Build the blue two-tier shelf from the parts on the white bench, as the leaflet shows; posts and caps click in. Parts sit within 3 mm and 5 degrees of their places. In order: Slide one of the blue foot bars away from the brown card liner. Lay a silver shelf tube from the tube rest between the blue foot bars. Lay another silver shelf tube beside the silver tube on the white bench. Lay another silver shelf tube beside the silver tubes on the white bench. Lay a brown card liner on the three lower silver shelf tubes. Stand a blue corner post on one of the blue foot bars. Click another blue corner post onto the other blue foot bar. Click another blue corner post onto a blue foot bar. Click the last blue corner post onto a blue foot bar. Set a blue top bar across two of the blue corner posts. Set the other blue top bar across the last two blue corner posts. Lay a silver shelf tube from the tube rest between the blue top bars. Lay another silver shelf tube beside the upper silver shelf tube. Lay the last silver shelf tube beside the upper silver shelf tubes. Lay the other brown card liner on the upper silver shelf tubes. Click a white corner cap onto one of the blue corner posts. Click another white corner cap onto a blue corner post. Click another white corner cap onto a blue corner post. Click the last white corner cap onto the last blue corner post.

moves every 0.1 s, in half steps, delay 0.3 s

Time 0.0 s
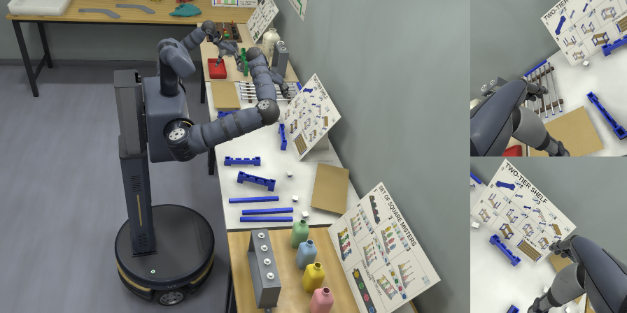C539 R559719632500600500597500523096t515488623i521606624m504606625r487607622l472604602e544690548 L511734728500600500402500478096t515512623i521394624m504394625r487393622l472396602e429739727

hold
R500494500 L500494500
R500482500e500482500 L500482500e500482500
R500466500e500464500 L500466500e500466500
R498452499e500456500 L498452499e500454500
R500446497e497454500 L498446499e502448501
R501456498e498458499 L500454500e502456501
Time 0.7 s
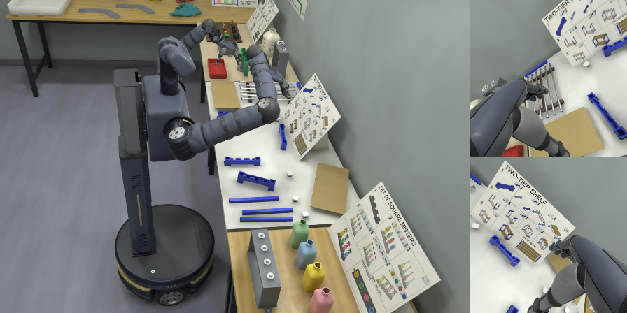C539 R559718632500600500597500523096t515488623i521606624m504606625r487607622l472604602e544688548 L511733729500600500402500478096t515512623i521394624m504394625r487393622l472396602e429738727

R500462500e500462500 L500462500e500462500
R500464500e500462500 L500464500e498462499
R500468500e501464498 L501468498e498468499
R498480499e504474498 L500480497e500480497
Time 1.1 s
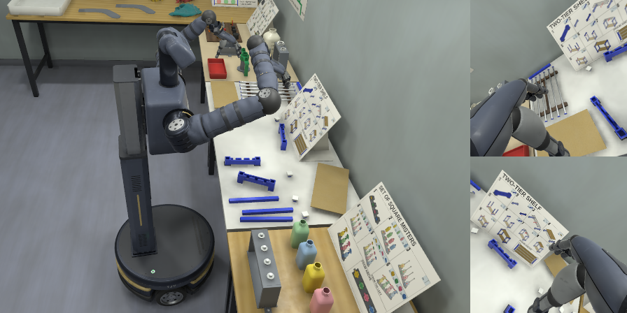C539 R560706632500600500597500522096t515488623i521606624m504606625r487607622l472604602e544678548 L511721729500600500403500478096t515512623i521394624m504394625r487393622l472396602e429727728

hold
hold
hold
hold
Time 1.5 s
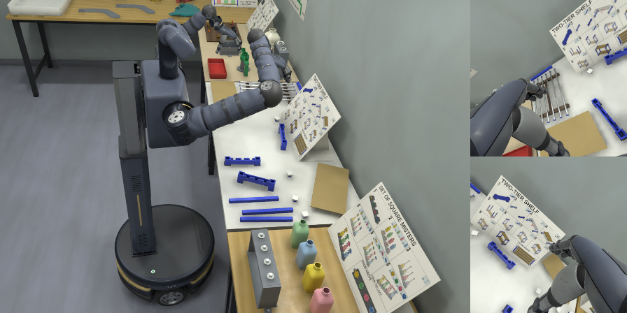C539 R559700632500600500597500523096t515488623i521606624m504606625r487607622l472604602e544671548 L511715728500600500402500478096t515512623i521394624m504394625r487393622l472396602e429720727

hold
hold
R500500500 L500500500i501500500r500511501l500502501
Li502500500m501500500r500542494l502524507
Li502500500m502500500r502563467l506554496
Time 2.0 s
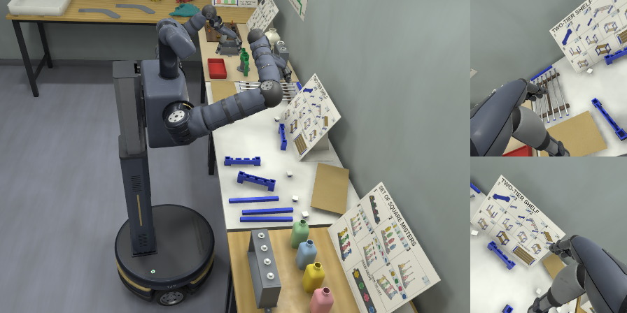C539 R559700632500600500597500522096t515488623i521606624m504606625r487607622l472604602e544671548 L511715728500600500403500478096t515512623i521394624m504394625r487393622l472396602e429720727

Lr503551448l507561468
Lr502523457l505538455
Ll501510466
Ll500499484
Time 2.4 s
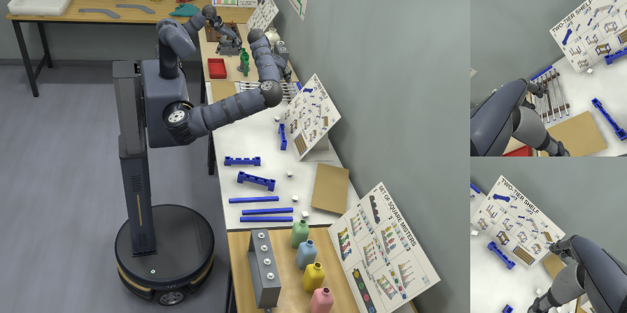C539 R559701632500600500597500522096t515488623i521606624m504606625r487607622l472604602e544671548 L511716729500600500403500478096t515512623i523395624m505394625r488438613l474423609e429721727

Lr500500498
R502504486500502500500e498494485 L503510497500504500500r500499496l501500496
R503512466501504498500e497488460 L505524491500512500500t500499500i501502501m500501500
R506520439503506500500e500494436 L509542484500522500500t500495501i501506501m500505500
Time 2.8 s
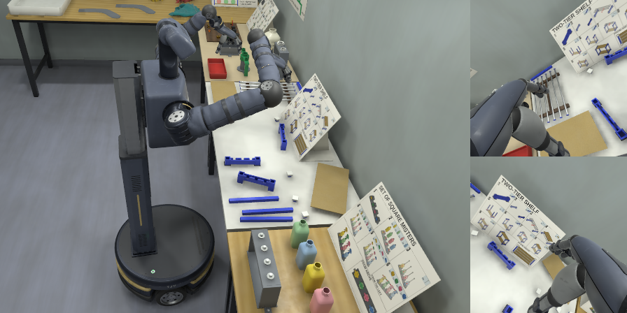C539 R559701632500600500597500522096t515488623i521606624m504606625r487607622l472604602e544671548 L511716728500600500403500478096t515512623i523394624m506394625r490460570l478461562e429721727

R510526413504510498500 L513554479500530500500t500494501i500507501m500506500
R512530399504514498500 L514560478500536500500t500492501i500505500m500512500
R512532396503516500500 L514560478500538500500t500493501i500505500m500506500
R509530396503518500500 L512558481500536500500t500488500i500511500m500511500
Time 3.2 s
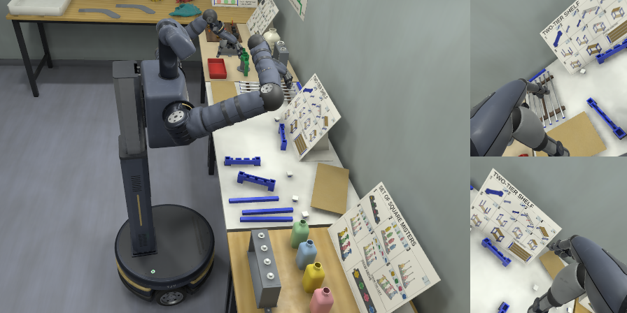C539 R561704623501600501598499519096t515488623i521606624m504606625r487607622l472604602e544669540 L512723726500600500401500490096t515509624i524399626m506397625r490460567l479461559e428724726

R506528396503518500500 L510554482500536500500t500494501i500503501m500502500r500500499
R505528395503520500500 L510552482501536498500t500485501i499507501m500507500r500500497l500500498
R506526393503522500500 L512550484500536497500t500496500i500504500m500506500r500500499l500500501
R503524394503524500500 L510548485498538499500t500494499i500508499m501512500l500500501
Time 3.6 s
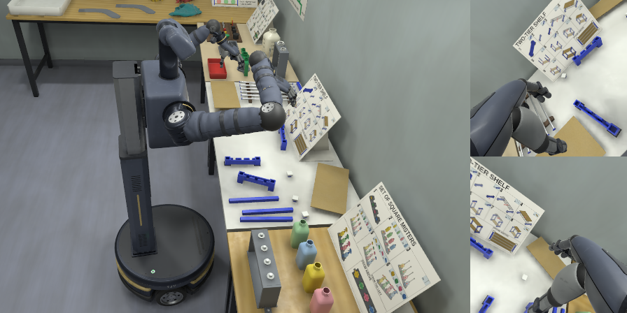C539 R563711600502600505600498506096t515488623i521606624m504606625r487607622l472604602e544675519 L515736722499600500402499518074t515498625i524409626m506408625r490460567l479461559e428732724

R503524394503524503500 L510548485500538500500t500496499i500507499m501506500r500500501
R502522395503526503500 L508550485500536500500t500492500i500510500m500511500
R500520394502528501500 L509550487500536500500t500491500i500511500m500506500
R499518392502530501500e440524426 L510550485500536500500t500490500i500510500m500505500
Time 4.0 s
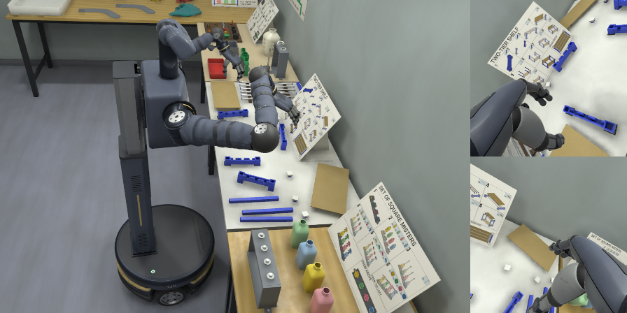C539 R564717576504600507599497489096t515488623i521606624m504606625r487607622l472604602e538681498 L518747718500600500411500545058t515490625i524415626m506418625r490460566l479461560e429735723

R496516393500530503500 L509550487500536500500t500497500m500505500
R493514393500530503500 L506552487500536500500t500496500m500505500
R493514393500532503500 L506554487500538500500t500493498i500505499m500505499r500500499l500500499
R493512393500532503500 L508556488500538500500t501483496i499508498m500507498r500500497l500500497
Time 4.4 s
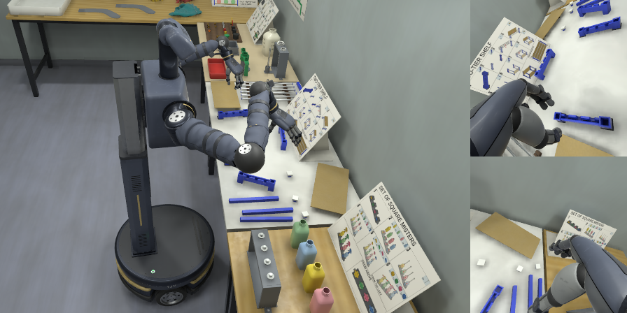C539 R564721552504600509595499467096t515488623i521606624m504606625r487607622l472604602e526688480 L520758715500600500427500568038t515479625i523428626m506425625r490460566l479461560e431736723

R492508391499534504500 L509560489500536500500t500501500i500499500m499500500r500500501l501500500
R488506393499534504500 L506564490500536500500t500505501m500498501r500500501
R486504395499534504500 L505566491500534500500i501495501l500500502
R485502393497536503500 L504560495500528500500
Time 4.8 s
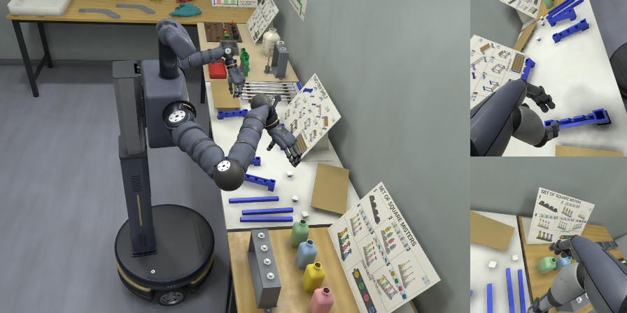C539 R563724532504600509586501448096t515488623i521606624m504606625r487607622l472604602e511695467 L521769713500600500447500585024t515471623i523433625m506431624r490460565l478461559e437739723

R485500393497536503500 L503546497501520498500
R482498393497534503500 L501528498501512498500t500501500
R479496394497534503500 L498510499500504500500
R478494404497532503500
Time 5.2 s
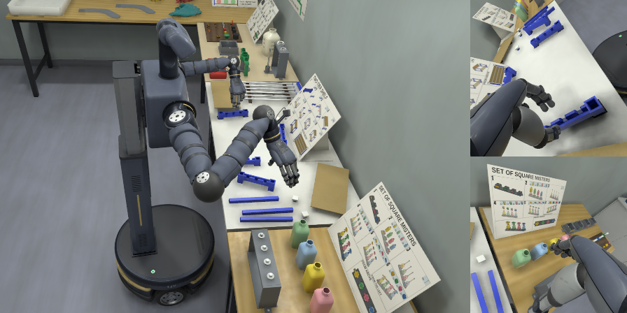C539 R560725505503600507566503425096t515488623i521606624m504606625r487607622l472604602e496701460 L523784711500600500471500596032t515476624i524429625m506429625r490460566l478461560e443745720

R481494419496526505500
R484492427496524502500e467494495 Le502500501
R479490421496526502500e461488495
R473488407495528503500e457484497 Le499496502
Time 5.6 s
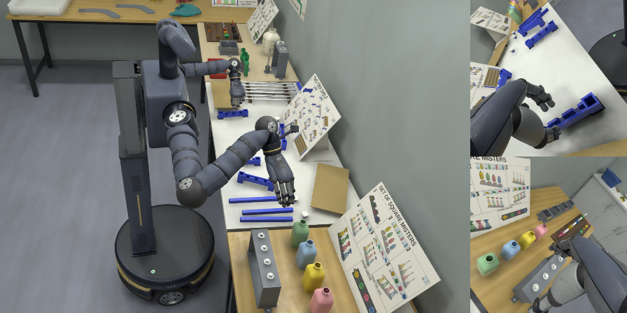C539 R555724482502600505546504411096t515488623i521606624m504606625r487607622l472604602e484705457 L523786710500600500474500597032t515477624i524429625m506429625r490460566l478461560e445746719

R472486401496528502500e456480499
R471484405496526502500e459472501
R475484425496520502500e465472501
R481488449496514502500e475476502
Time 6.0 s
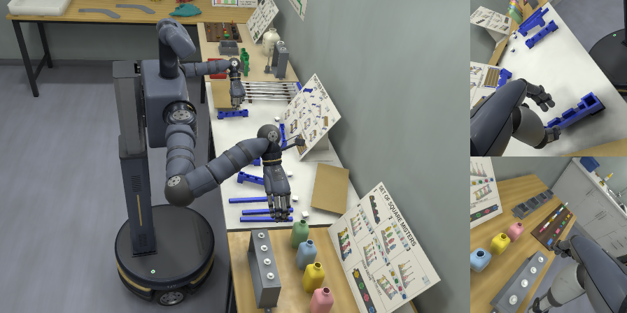C539 R550721463501600502527502404096t515488623i521606624m504606625r487607622l472604602e476703456 L523787711500600500474500597032t515477624i524429625m506429625r490460566l478461560e444745719

R491492471e483484501
R498498490500502500500
hold
hold
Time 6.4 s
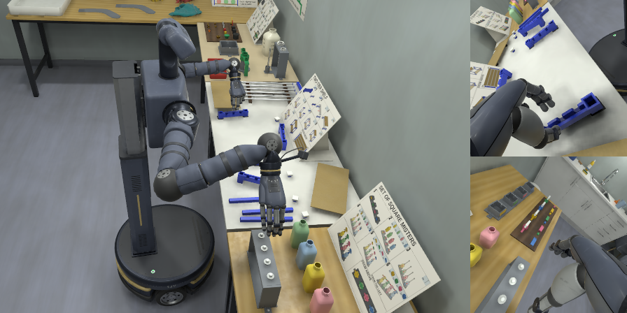C539 R546718448500600500513500401096t515488623i521606624m504606625r487607622l472604602e468697456 L523786711500600500474500597032t515477624i524429625m506429625r490460566l478461560e444745719

L500518500
L500536500
L500546500
R500500500 L502548501
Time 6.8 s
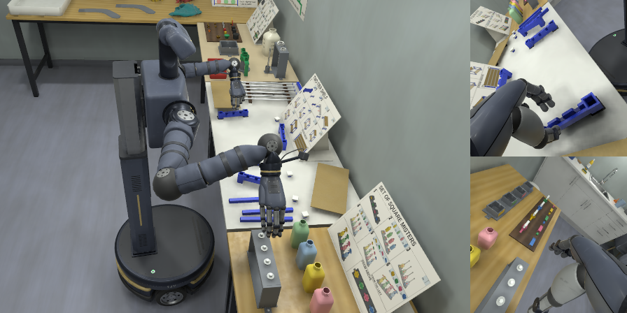C539 R546718448500600500513500401096t515488623i521606624m504606625r487607622l472604602e468696456 L523787711500600500474500597032t515477624i524429625m506429625r490460566l478461560e444745719

L500540500
L500528500
L500514500
L500504500
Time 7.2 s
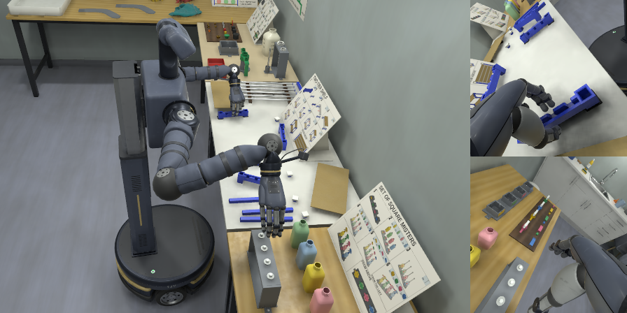C539 R546718448500600500513500401096t515488623i521606624m504606625r487607622l472604602e468696456 L523796711500600500474500597032t515477624i524429625m506429625r490460566l478461560e445749717

hold
Lt500497500i500504500m500504500
Lt500496500i500505500m500505500
Lt500496500i500505500m500505500
Lt500496500i500505500m500505500
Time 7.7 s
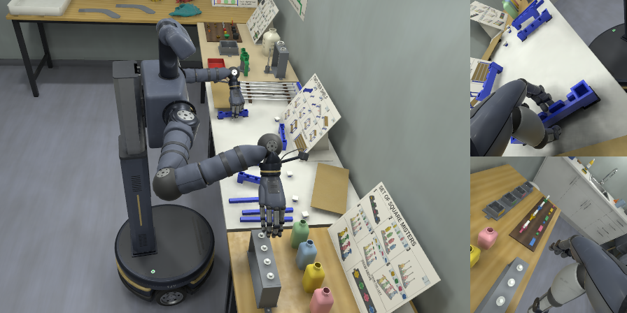C539 R546718448500600500513500401096t515488623i521606624m504606625r487607622l472604602e468696456 L523800711500600500474500597032t515477624i524429625m506429625r490460566l478461560e445750717

Lt500497500i500505500m500505500
Lt500497500i500505500m500505500
Lt500497500i500505500m500506500
Lt500499500i500501500m500501500
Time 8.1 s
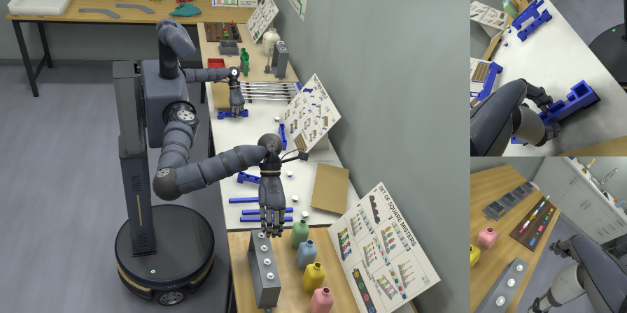C539 R546718448500600500513500401096t515488623i521606624m504606625r487607622l472604602e468696456 L523800711500600500474500597021t515472624i524436625m506436626r490460566l478461560e445750717

Lt500493498i499503499m500503498r500500499l501500499
Lt501486496i499505498m499505497r500500497l501500497
L500498500t501483494i499507497m499508496
L500484500t502484495r500500497l501500497
L500466500t502484495i498509497m500509496r500500497l501500498
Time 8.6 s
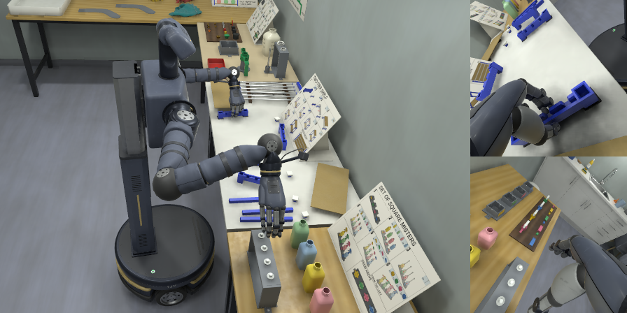C539 R546718448500600500513500401096t515488623i521606624m504606625r487607622l472604602e468696456 L523800711500600500474500597017t515471624i524439626m507439626r490460565l479461559e445750717

L500450500l501500498
L500444500r500500497l500500498
L500452500
L500466500t501484495r500499497l500500498
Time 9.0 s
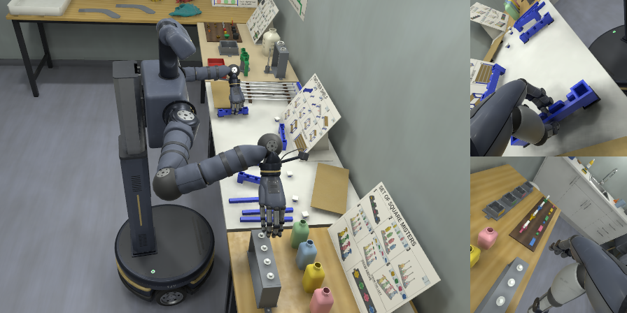C539 R546718448500600500513500401096t515488623i521606624m504606625r487607622l472604602e468696456 L523796711500600500474500597015t515469624i524439625m506439625r490460562l479461556e445749717

L500484500
Lr500499498l500499498
hold
hold
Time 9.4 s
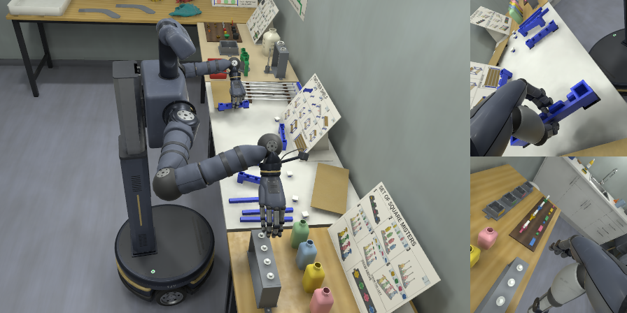C539 R546718448500600500513500401096t515488623i521606624m504606625r487607622l472604602e468696456 L523786711500600500474500597015t516470624i523439625m507440625r490460559l479461554e444745719

L501482498r499499499l500499499
L505468494500504500500
L513474482501508498500
L518492468500510500500r500498499l500499499
L521516449500514500500
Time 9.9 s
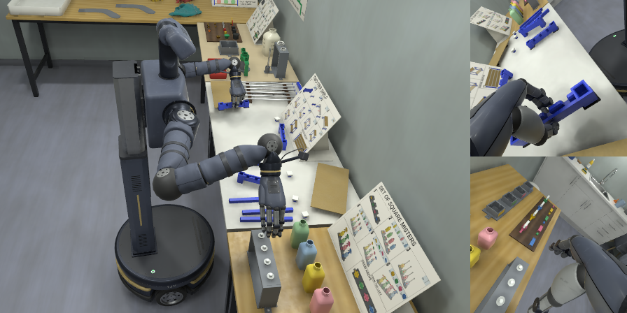C539 R546718448500600500513500401096t515488623i521606624m504606625r487607622l472604602e468696456 L523785711500600500474500597015t515470624i523439625m507440625r490459557l478460552e445745720

L517536438500520500500
L511552445499520502500
L505558461499518502500
L500550479500512500500
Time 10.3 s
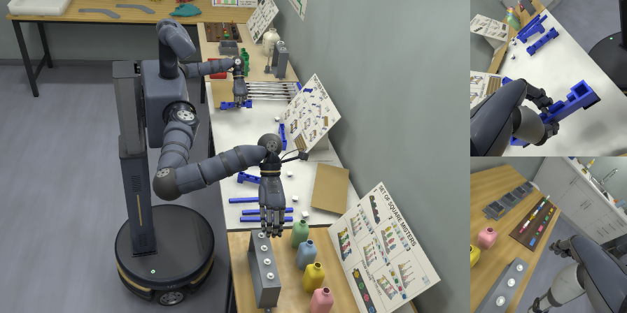C539 R546718448500600500513500401096t515488623i521606624m504606625r487607622l472604602e468696456 L526781705500600500480500598015t515470624i523439625m507440625r490457556l478458551e450747719

L499534492500506500500
L500518497
hold
hold
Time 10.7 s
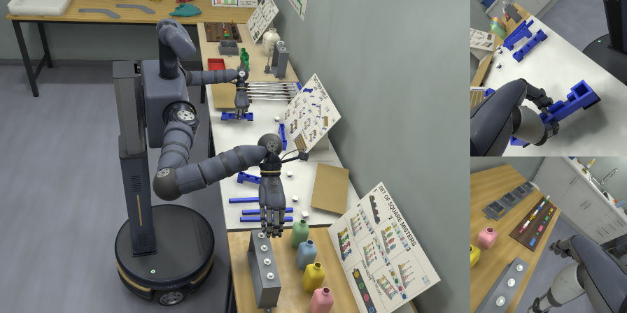C539 R546718448500600500513500401096t515488623i521606624m504606625r487607622l472604602e468696456 L528793695499600500495500600015t515470624i523439625m507440625r490457556l478458550e454752714

hold
L499506502497498500500
L499512502494498500500
L500516500
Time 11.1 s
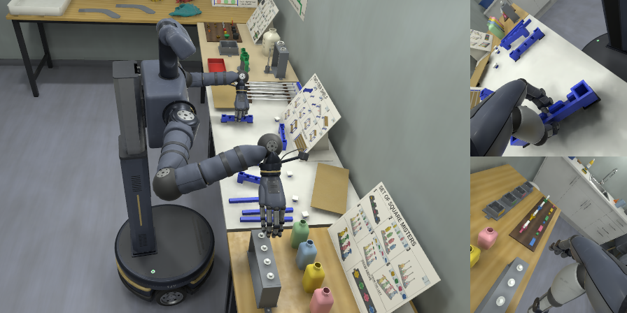C539 R546718448500600500513500401096t515488623i521606624m504606625r487607622l472604602e468696456 L528796694499600500496500600015t515470624i523439625m507440625r490457556l478458550e454753714

L500516500t500488497i500506498m499506498
L500510500t500496499i500502499m500502499
Lt500501500i500499500m500499500
Lt500502500i499498500m500498500
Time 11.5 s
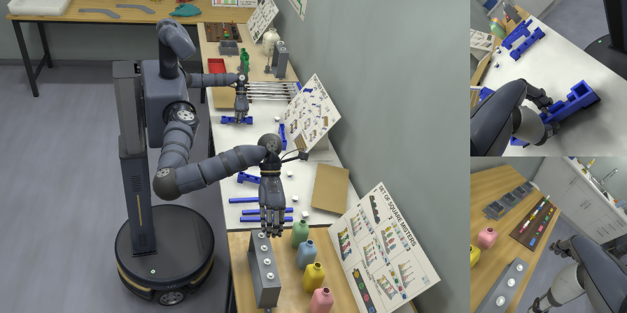C539 R546718448500600500513500401096t515488623i521606624m504606625r487607622l472604602e468696456 L528799694499600497495503600015t515470624i523439625m506440625r490457556l478458550e454754713

Lt500503500i499497500m500497500
Lt500504500i500496500m500496500
Lt500505500i500494500m500493500r500502504l501502504
Lt500503500i501495500l501503504
Lr500502507l500501504
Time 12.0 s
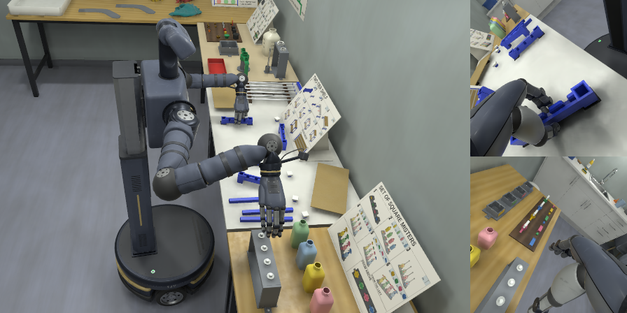C539 R546718448500600500513500401096t515488623i521606624m504606625r487607622l472604602e468696456 L528800694499600497495503600020t515472624i523437625m506437625r490457556l478458550e454754713

Lr500500504l500501502
Li500499500r500500504l500500502
Lr500500502
Lr500500502l501500502
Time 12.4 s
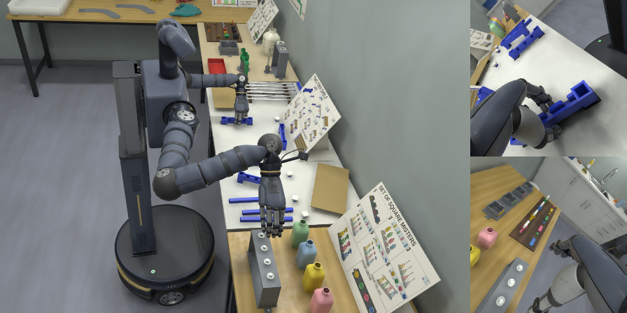C539 R546718448500600500513500401096t515488623i521606624m504606625r487607622l472604602e468696456 L528800694499600497495503600030t515476624i524431625m506431625r490459560l478460554e454754713

Lr500500502
Ll500500502
L500496500r500501501l500500502
L500480500498500499500
L500460500
L497446503498498499500
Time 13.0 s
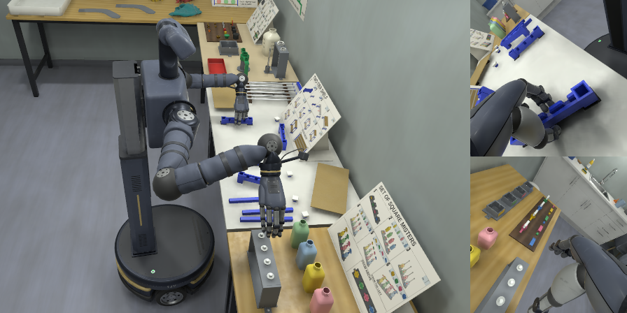C539 R546718448500600500513500401096t515488623i521606624m504606625r487607622l472604602e468696456 L528800694499600497495503600031t515476624i524430625m506430625r490459565l479461558e454754713

L489440512500494500500t500497500i500503500m500502500
L474456530502492501500i500502500m500502499
L458480551502488501500t500498500i500502500m500503500
L447500563500486500500t500497500i500504500m500504500
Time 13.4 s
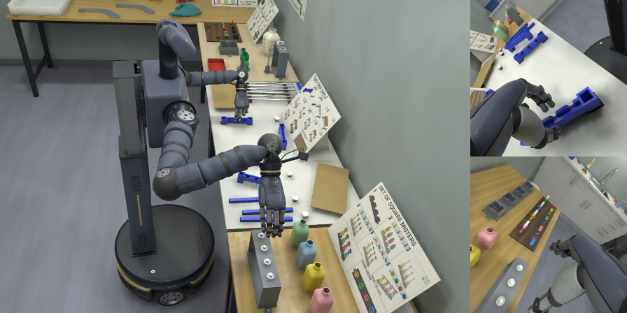C539 R546718448500600500513500401096t515488623i521606624m504606625r487607622l472604602e468696456 L528792694500600497495503600031t515476624i524430625m506430625r490460566l478461559e453752714

L446510564500486500500t500501500i500501500m500499500
L459512549503488500500t500495499i500503499m500502499r500500499
L474508533t500498500i500501500m500501500r500500501
L488504516502498501500t500497500i500502500m500502500r500499500
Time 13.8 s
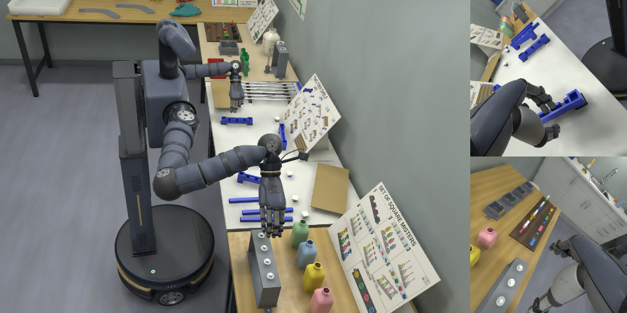C539 R546718448500600500513500401096t515488623i521606624m504606625r487607622l472604602e468696456 L520786704500600497486503599025t515473624i524433625m506434625r490460566l478461559e443746719

Lt501492498i499504499m500504499r500499498l501500498
Lt500500501i500500501m500501500r500500499l501500500
Lt500497500i500501500m500502500
Lt499504501i501498501m500499501r500501501
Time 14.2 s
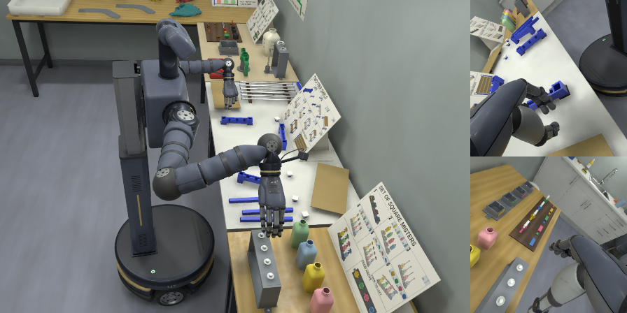C539 R546718448500600500513500401096t515488623i521606624m504606625r487607622l472604602e468696456 L513788712500600499480502598020t515471624i524436625m506435625r490460566l478461559e436743721

Lr500500501l500500501 B500500506
B500500515
L499500502m500499500 B500500527
R500498503 L497500503 B500500537
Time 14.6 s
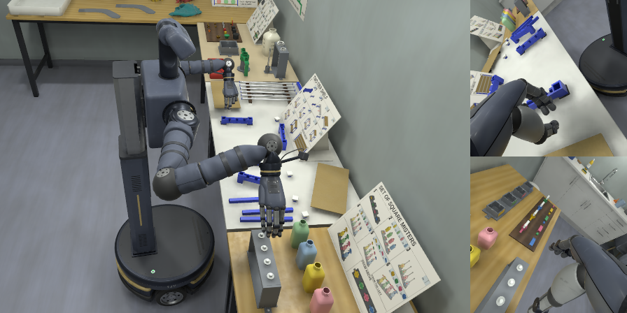C539 R546718448500600500513500401096t515488623i521606624m504606625r487607622l472604602e468696456 L513788712500600499480501598016t515468624i524437625m506437625r490460565l479461559e436743721

R502498504 B500500546
B500500554
B500500562
R502500501 L497500500 B500500568
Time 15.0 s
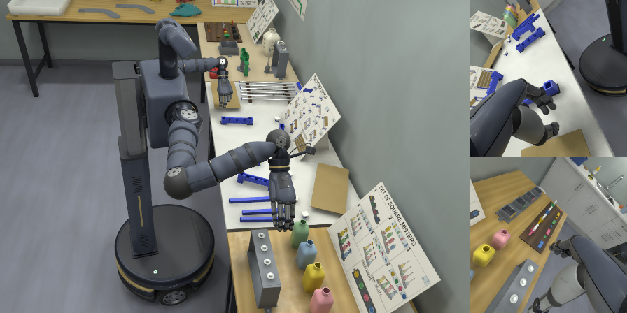C539 R556718456500600500520500402096t515488623i521606624m504606625r487607622l472604602e477696458 L504788717500600499473501596020t515470624i524436626m506436625r490460566l479461560e427742720

B500500572
B500500576
L500500500500498500500 B500500578
B500500578
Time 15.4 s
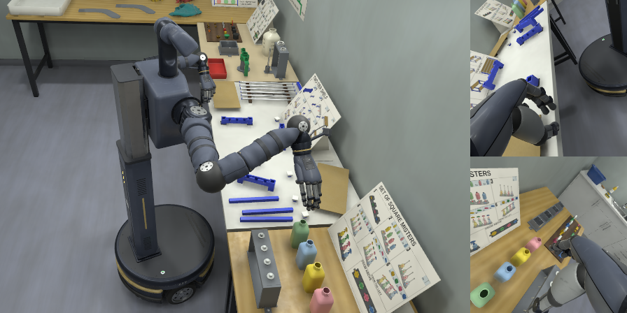C539 R579718480500600500538500408096t515488623i521606624m504606625r487607622l472604602e501696468 L479788727500600499456501590020t515470624i524436626m506436625r490460566l479461560e402742715

B500500576
B500500574
B500500570
B500500564
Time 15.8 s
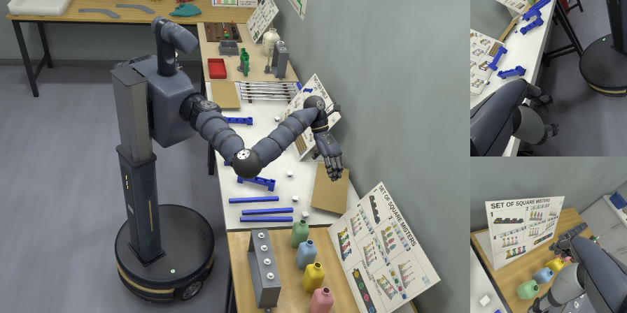C539 R601718516500600500559500419096t515488623i521606624m504606625r487607622l472604602e528697486 L445788732501600499435501576020t515470624i524436626m506436625r490460566l479461560e373742703

B500500557
R500500497 B500500549
B500500540
L502500501 B500500529
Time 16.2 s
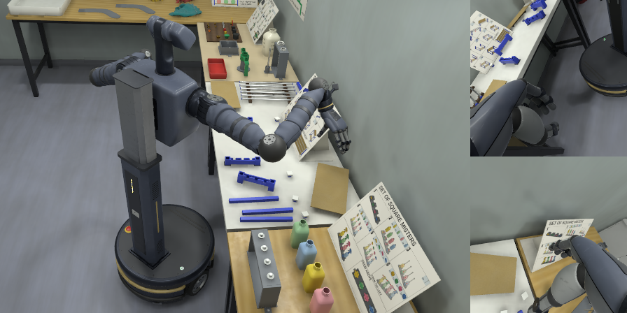C539 R612718552500600500575500434096t515488623i521606624m504606625r487607622l472604602e549696507 L414788730501600499420501561020t515470624i524436626m506436625r490460566l479461560e351742686

R500500497 L503500500500502500500 B500500519
L503498500 B500500509
R500500497 L503498500 B506500502
B519500499
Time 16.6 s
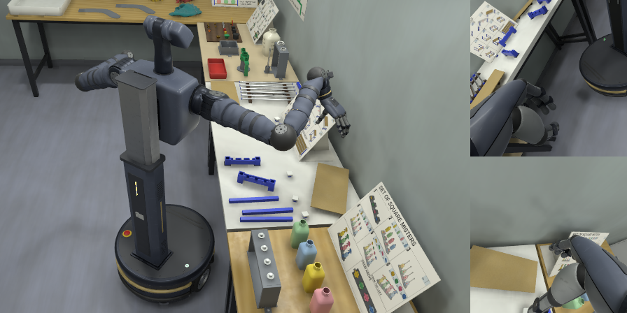C539 R616718574500600500583500444096t515488623i521606624m504606625r487607622l472604602e558696521 L396788726501600499413501550020t515470624i524436626m506436625r490460566l479461560e339742674

B534500499
B546500500
B553500500
B555500500
